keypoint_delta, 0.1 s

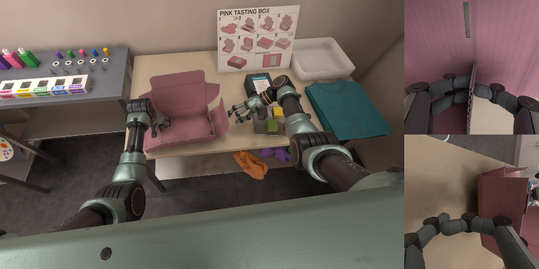R 139 679 467, -72 68 -14, -67 -74 -12, 22, tips 0 -42 146, 12 -23 106, -12 17 147. L -195 730 461, 8 95 30, -99 11 -9, 0, tips 0 10 127, 12 -5 129, -12 -5 130. Base. Camera 747, 0 87 49, 100 0 0

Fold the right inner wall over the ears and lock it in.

R486514498475477497488478500t500503499i500500494m500500500 L499512499503502496503501496t500491497i500508497m500507497 B500500500
